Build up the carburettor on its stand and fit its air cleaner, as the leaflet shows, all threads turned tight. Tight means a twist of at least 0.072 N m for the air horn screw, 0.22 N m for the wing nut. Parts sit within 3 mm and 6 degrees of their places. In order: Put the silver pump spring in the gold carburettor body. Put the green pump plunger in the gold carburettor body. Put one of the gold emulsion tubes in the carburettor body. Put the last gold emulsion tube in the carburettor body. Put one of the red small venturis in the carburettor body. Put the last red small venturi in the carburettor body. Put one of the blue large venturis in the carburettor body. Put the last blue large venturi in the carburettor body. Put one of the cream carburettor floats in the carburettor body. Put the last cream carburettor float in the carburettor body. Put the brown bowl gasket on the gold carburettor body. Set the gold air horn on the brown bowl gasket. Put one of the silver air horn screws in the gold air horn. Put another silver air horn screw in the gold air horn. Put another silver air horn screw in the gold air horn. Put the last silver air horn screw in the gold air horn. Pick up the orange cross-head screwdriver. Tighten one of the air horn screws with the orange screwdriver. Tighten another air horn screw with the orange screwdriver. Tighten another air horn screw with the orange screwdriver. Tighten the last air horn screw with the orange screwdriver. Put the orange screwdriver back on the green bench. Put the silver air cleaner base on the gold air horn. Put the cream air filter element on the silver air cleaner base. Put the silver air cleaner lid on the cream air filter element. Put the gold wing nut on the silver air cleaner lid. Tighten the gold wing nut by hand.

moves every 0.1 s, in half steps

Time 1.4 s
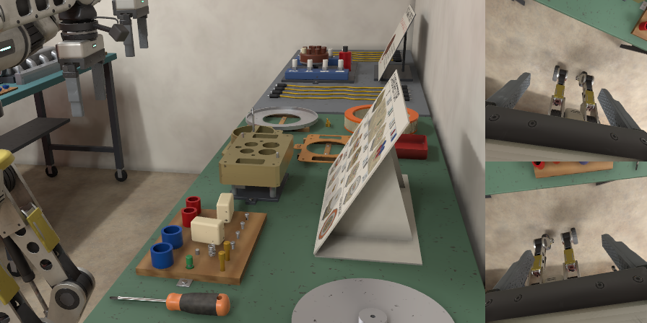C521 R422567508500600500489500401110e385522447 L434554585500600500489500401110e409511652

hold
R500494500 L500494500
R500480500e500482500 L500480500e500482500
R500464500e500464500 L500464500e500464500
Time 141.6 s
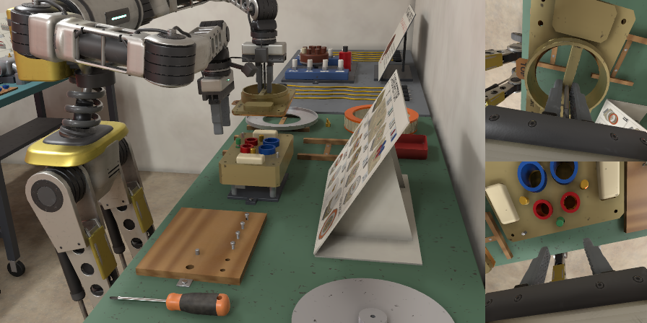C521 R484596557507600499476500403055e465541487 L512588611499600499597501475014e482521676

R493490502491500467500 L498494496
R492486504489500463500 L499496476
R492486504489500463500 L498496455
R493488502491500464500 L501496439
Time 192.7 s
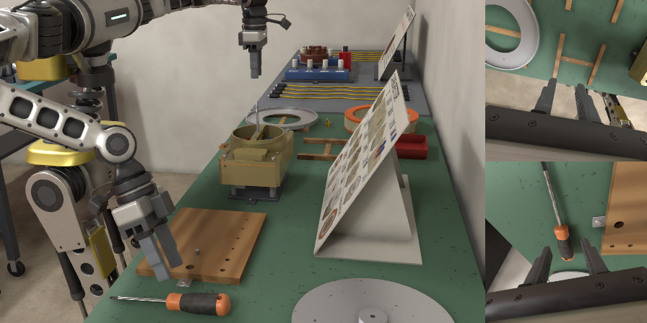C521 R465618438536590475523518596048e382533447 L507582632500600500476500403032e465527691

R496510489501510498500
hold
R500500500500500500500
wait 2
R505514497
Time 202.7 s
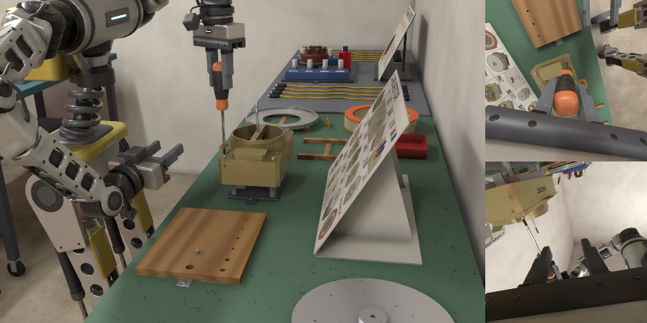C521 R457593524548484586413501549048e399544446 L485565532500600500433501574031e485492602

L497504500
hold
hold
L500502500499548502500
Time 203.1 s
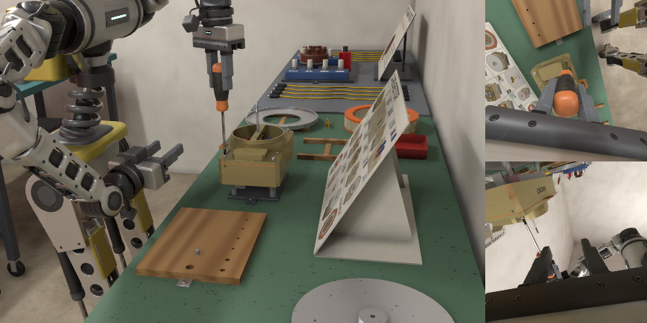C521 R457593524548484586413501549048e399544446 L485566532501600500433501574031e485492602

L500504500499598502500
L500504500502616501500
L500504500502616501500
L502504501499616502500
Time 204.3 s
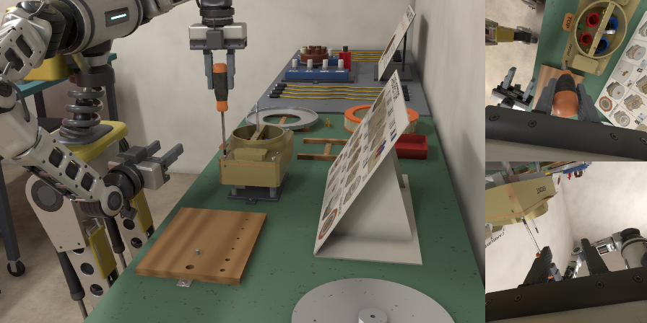C521 R457593524548484586413501549048e399544446 L485566532500600500596500473031e494508604

L502504501502616501500
L502504501500618500500
L502504501500618500500
L502504501500618500500
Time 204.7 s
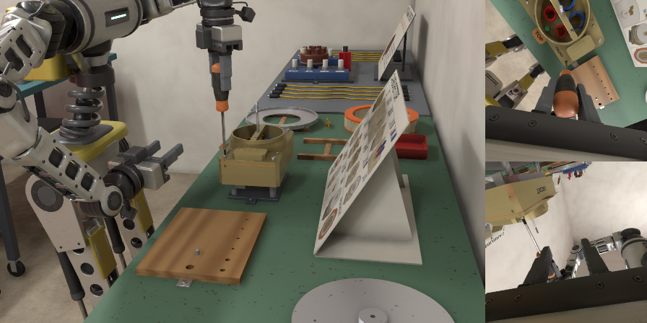C521 R457593524548484586413501549048e399544446 L485566532500600500540500408031e495513603

L501504498500616500500
L501504498500616500500
L501504498500618500500
L500504500500618500500
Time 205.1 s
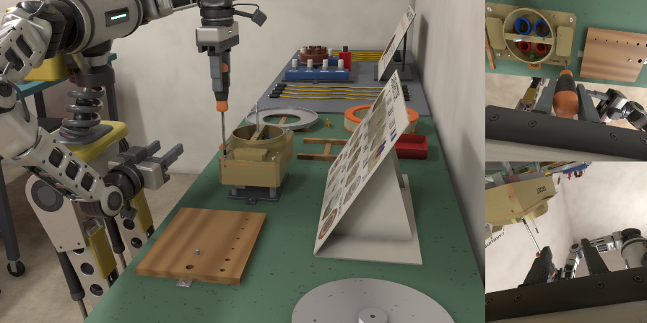C521 R457593524548484586413501549048e399544446 L485566532500600500454500411031e496516603

L500504500500608500500
L500504500500568500500
hold
L503504500500504500500
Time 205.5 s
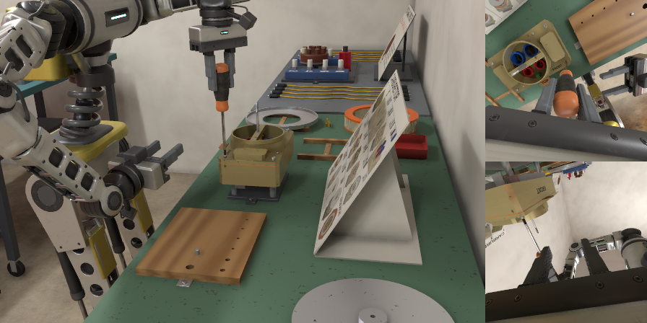C521 R457593524548484586413501549048e399544446 L485566532501600500416501446031e496518603

hold
hold
L500494500500500500500
L500488500500492500500
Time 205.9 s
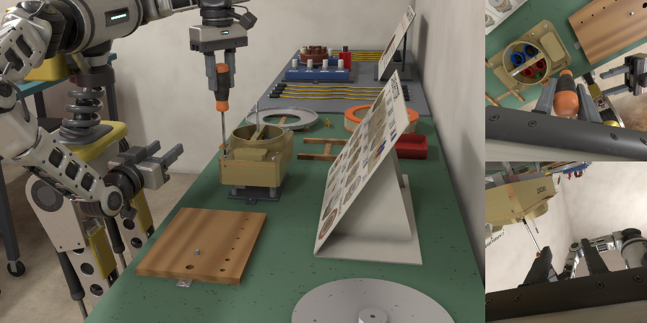C521 R457593524548484586413501549048e399544446 L485566532500600500416500446031e496518602

L500488500500452500500e497484503
L500494500500408500500e496480502
L502498501500388500500
L502500501500384500500
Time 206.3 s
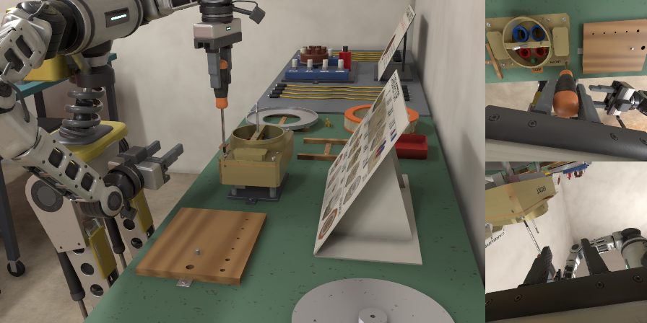C521 R457593524548484586413501549048e399544446 L485564532500600501459501409031e495514603

L500500500500384500500
L500500500500384500500
L500498500500384500500
L500498500500384500500
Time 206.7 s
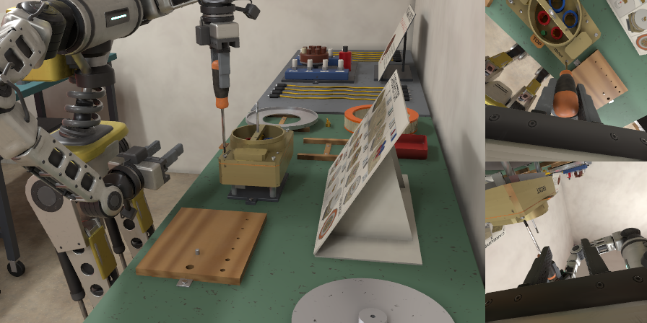C521 R457593524548484586413501549048e399544446 L485564532499600501545501411031e495511603

L500500500498384499500e495478503
L500500500498384499500
L500500500500384500500
L500500500499384502500
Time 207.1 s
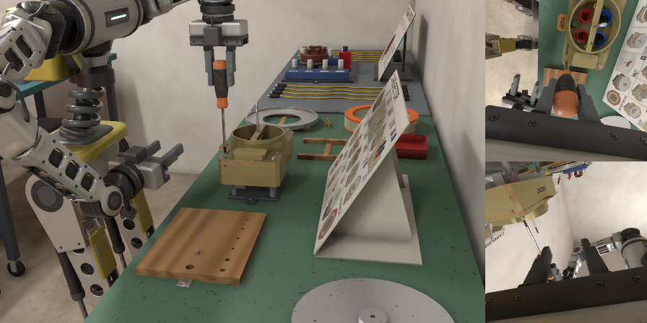C521 R457593524548484586413501549048e399544446 L485564532500600500598500479031e493507604

L500500500500384500500
L499498502500384500500
L498500499500384500500e487470500
L500500500500384500500
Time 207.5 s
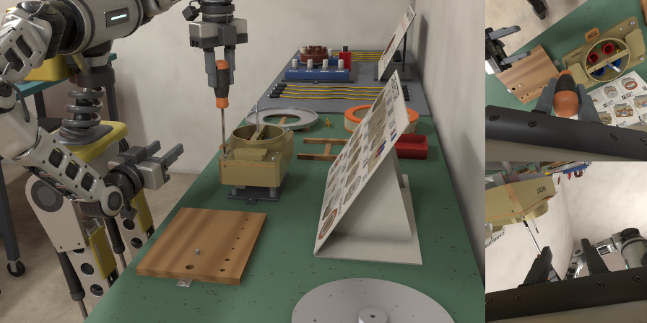C521 R457593524548484586413501549048e399544446 L485564532500600499578501563031e491502604

L500498500500384500500
L500498500500384500500
L498500499500384500500
L500500500500384500500
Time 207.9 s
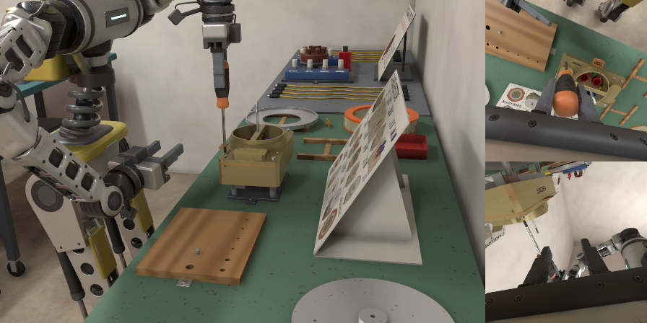C521 R457593524548484586413501549048e399544446 L485564532500600499501501600031e488496603

L500500500500384500500
L500500500500392500500
L500506500500434500500
L500514500500486500500
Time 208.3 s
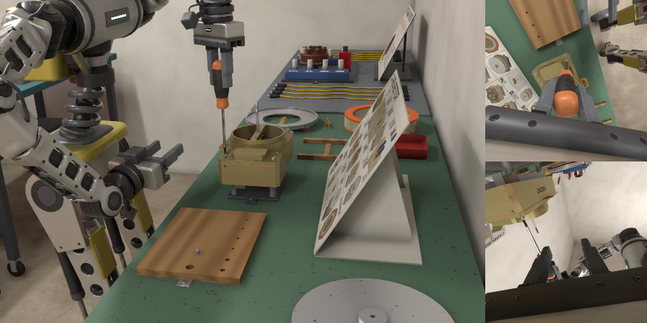C521 R457593524548484586413501549048e399544446 L485565532501600500434501575031e485492602

L500512500500546500500
L500504500500592500500
L500502500500612500500
L500502500500618500500
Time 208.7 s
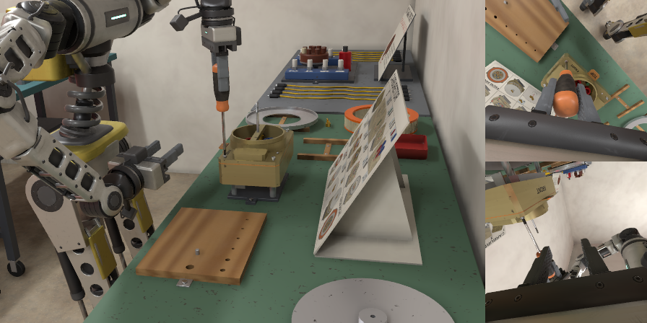C521 R457593524548484586413501549048e399544446 L485566532501600500484501599031e488496602

L500502500500618500500e515524504
L502502501500618500500
L502502501500618500500
L502502501500616500500
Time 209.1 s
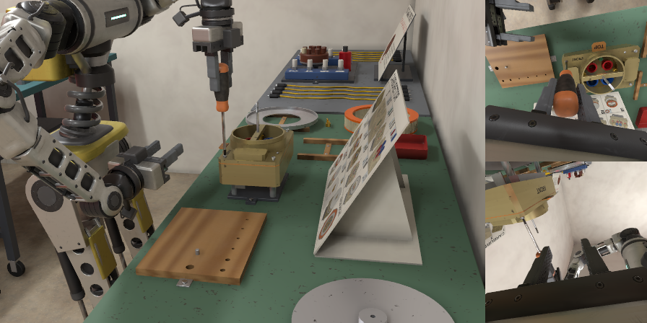C521 R457593524548484586413501549048e399544446 L485566532500600499567500574031e491502603

L500502500500616500500
L500504500500616500500
L502504501502616501500
L502504501502616501500
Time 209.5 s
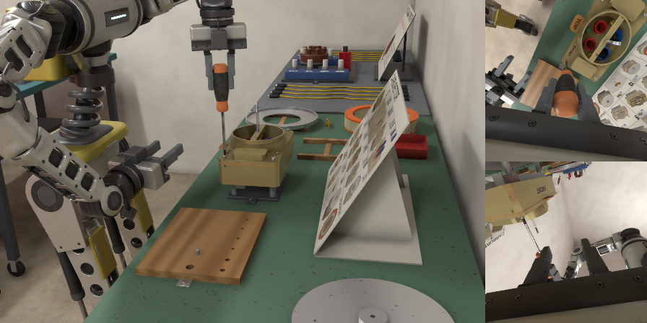C521 R457593524548484586413501549048e399544446 L485566532500600500600500494031e494507604

L502504501500616500500
L502504501500616500500e504514498
L502504501500616500500
L500504500500616500500
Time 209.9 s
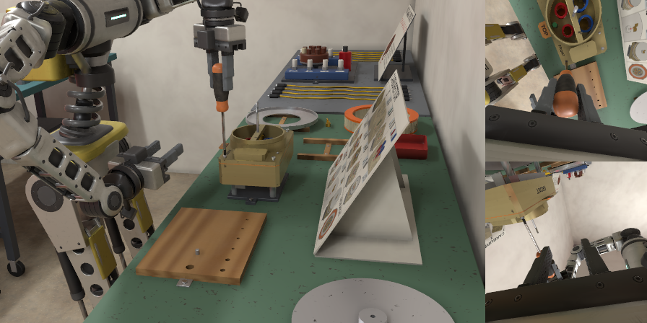C521 R457593524548484586413501549048e399544446 L485566532500600500559500419031e495511604

L500504500500616500500
L501504498500616500500
L501504498500616500500
L501504498500616500500
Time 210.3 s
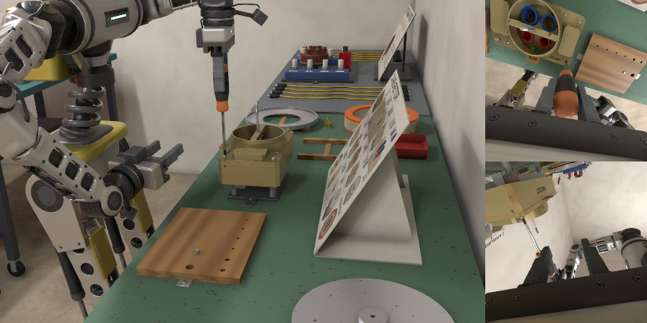C521 R457593524548484586413501549048e399544446 L485566532500600500474500403031e496515603

L500504500500616500500
L500504500500608500500
L500504500500568500500
hold
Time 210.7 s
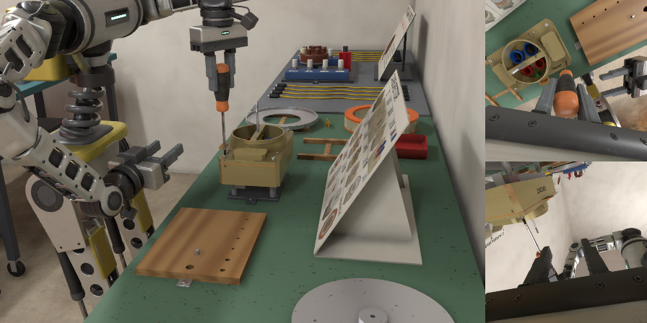C521 R457593524548484586413501549048e399544446 L485566532500600500416500445031e496517603

hold
hold
L500496500
L500488500500492500500
L500488500500450500500
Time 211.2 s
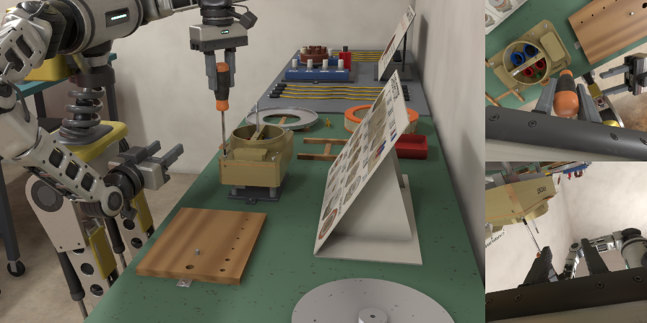C521 R457593524548484586413501549048e399544446 L485565532500600500417500445031e496517603

L500494500500406500500e496480502
L500498500500388500500
L500500500500384500500
L500500500500384500500
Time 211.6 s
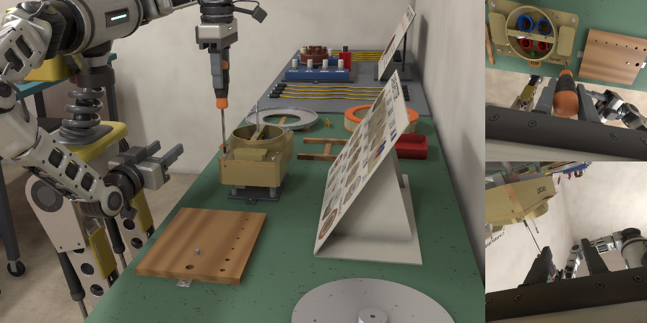C521 R457593524548484586413501549048e399544446 L485564532500600501481500402031e495513603

L502500501500384500500
L500498500500384500500
L500500500500384500500
L500500500498384499500
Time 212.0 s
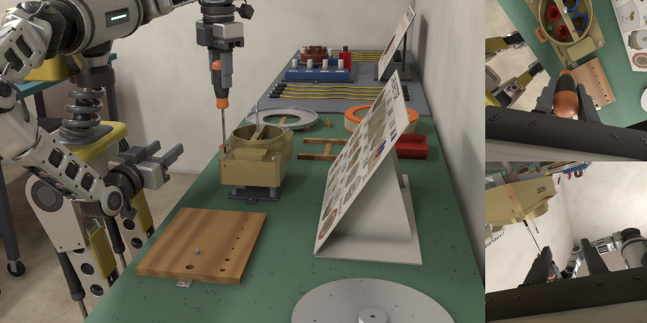C521 R457593524548484586413501549048e399544446 L485564532499600500564501423031e494510603

L499500502500384500500e495478503
L500500500500384500500
L498498499500384500500
L498498499500384500500
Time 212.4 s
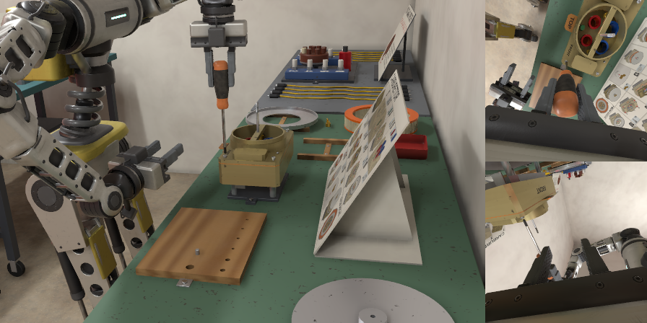C521 R457593524548484586413501549048e399544446 L485564532499600500600501501031e493506604

L500500500500384500500
L500500500500384500500e489472501
L500500500500384500500
L500498500500384500500
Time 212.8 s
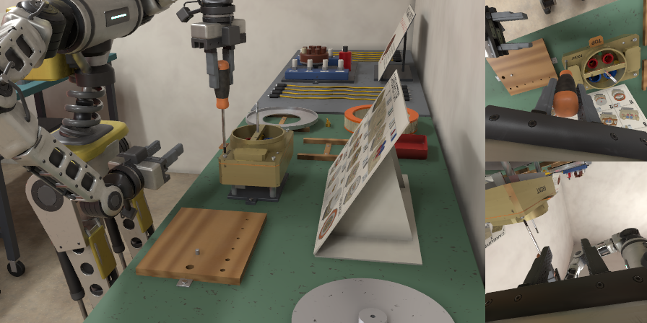C521 R457593524548484586413501549048e399544446 L485564532500600499562501578031e491500603

L499500502500384500500
L500500500500384500500
L500498500500384500500
L500498500500384500500e475466493
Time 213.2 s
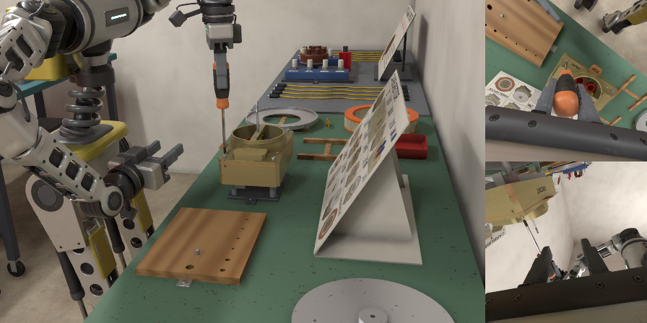C521 R457593524548484586413501549048e399544446 L485564532500600499478501598031e487495603

L500502500500392500500
L500508500500434500500
L500514500500486500500
L500510500500546500500
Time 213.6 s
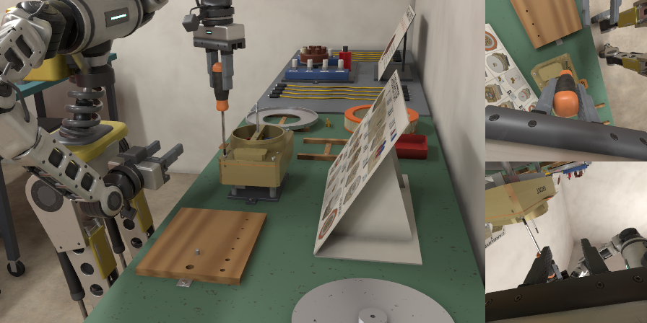C521 R457593524548484586413501549048e399544446 L485566532501600499434501576031e484491601

L500504500500594500500
L500504500500612500500
L500504500500616500500
L500504500500618500500
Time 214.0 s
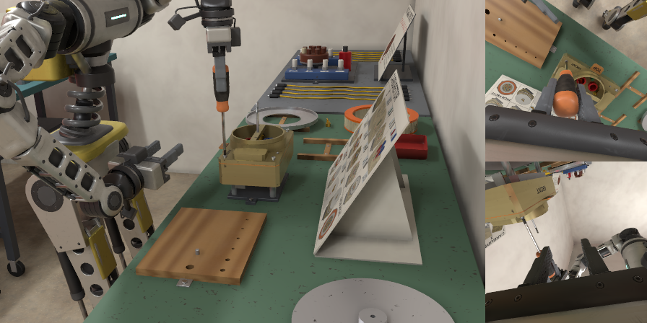C521 R457593524548484586413501549048e399544446 L485566532501600499506501600031e488497603

L500504500502618501500
L502504501502618501500
L500504503500620500500
L500504503500620500500
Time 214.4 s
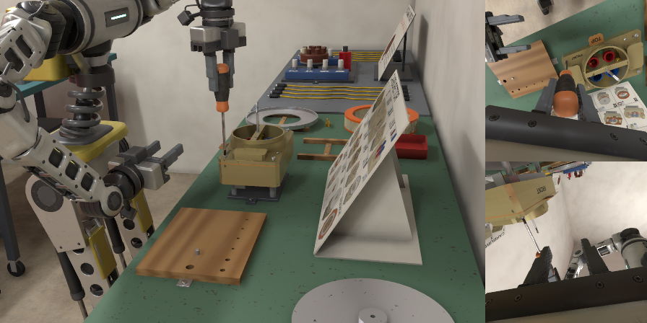C521 R457593524548484586413501549048e399544446 L485566532500600499582500558031e492503604

L502504501502618501500
L502504501502616501500
L502504501500618500500e507518501
L502504501500618500500
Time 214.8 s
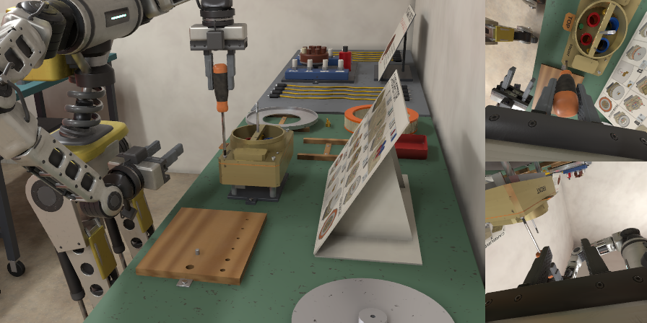C521 R457593524548484586413501549048e399544446 L485566532500600499596500473031e494508604

L502504501502618501500
L502504501502618501500
L502504501500618500500
L500504500500618500500
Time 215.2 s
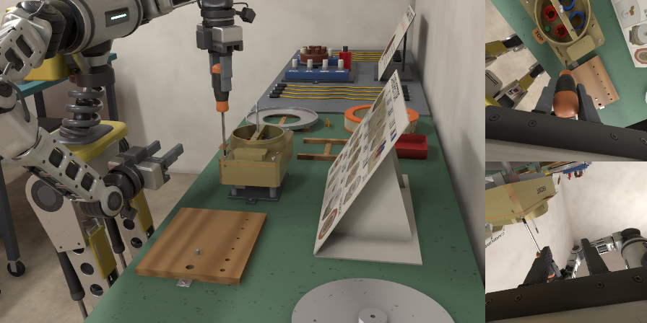C521 R457593524548484586413501549048e399544446 L485566532500600500540500408031e495512604

L500504500500618500500
L500504500500618500500
L500504500500618500500
L501504498500618500500
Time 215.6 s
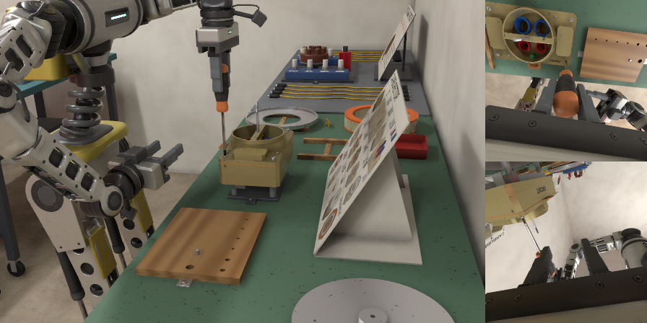C521 R457593524548484586413501549048e399544446 L485566532500600500454500411031e496515603

L501504498500610500500
L500504500500570500500
L500504500500526500500
hold
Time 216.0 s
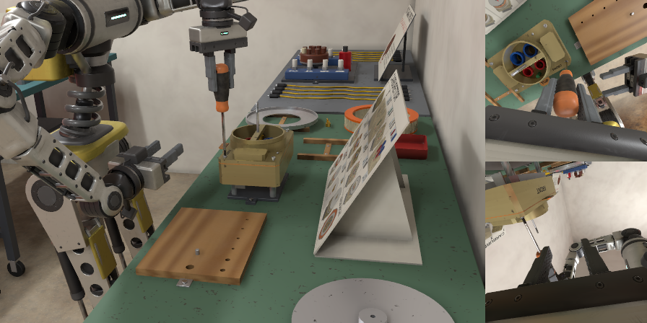C521 R457593524548484586413501549048e399544446 L485566532500600500416501446031e496517603

hold
L502496501
L502490501500492500500e497486500
L500488500500452500500
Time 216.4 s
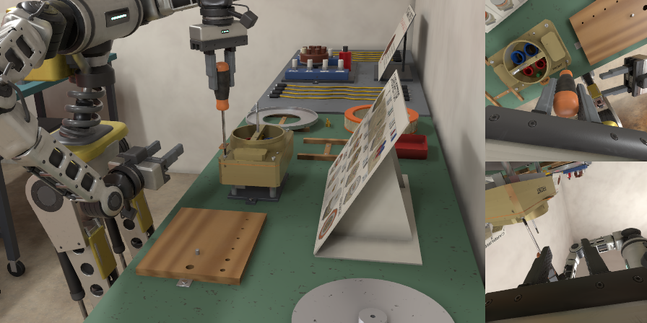C521 R457593524548484586413501549048e399544446 L485565532500600500420501440031e496516603

L500494500500408500500
L500498500500388500500
L502500501500384500500
L500500500499384502500
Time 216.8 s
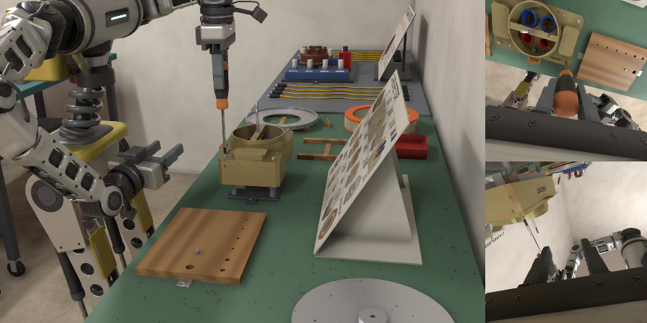C521 R457593524548484586413501549048e399544446 L485565532500600501492501400031e495513603

L500500500500384500500
L500500500500384500500
L500500500500384500500e495478503
L500498500500384500500
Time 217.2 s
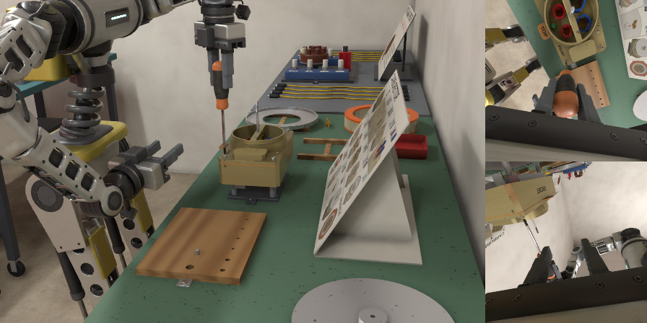C521 R457593524548484586413501549048e399544446 L485565532499600500572501431031e494510603

L500498500500384500500
L499500502500384500500
L500500500500384500500
L500498500500384500500
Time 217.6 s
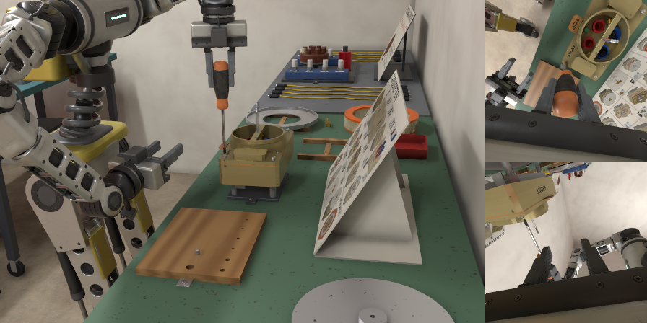C521 R457593524548484586413501549048e399544446 L485565532499600500599501512031e493505604

L500500500500384500500
L499500502500384500500e487470500
L498500499500384500500
L498498499500384500500
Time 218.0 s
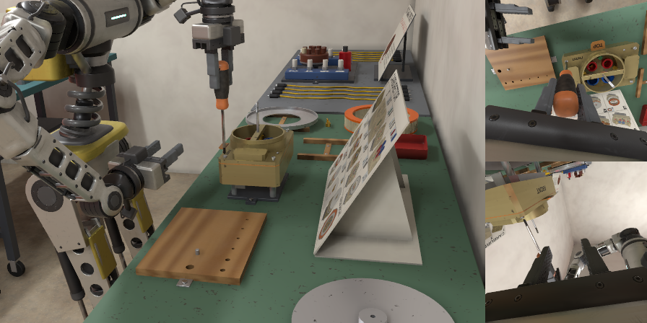C521 R457593524548484586413501549048e399544446 L485565532500600499553501585031e490500604

L500498500500384500500
L500500500500384500500
L500500500500384500500
L500500500500384500500
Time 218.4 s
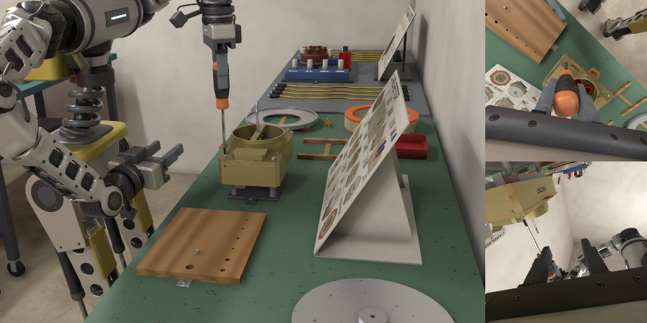C521 R457593524548484586413501549048e399544446 L485565532501600499468501595031e487494603

L500500500500392500500e475470490
L500508500502434501500
L500512500502486501500
L500510500500546500500
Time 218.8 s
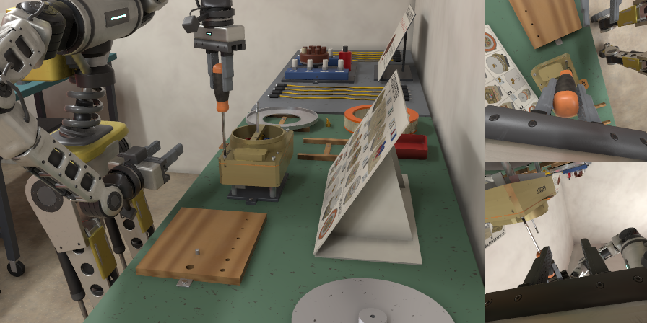C521 R457593524548484586413501549048e399544446 L485566532500600500439500579031e484491601

L500504500500592500500
L500504500500612500500
L500504500500618500500
L500504500500620500500
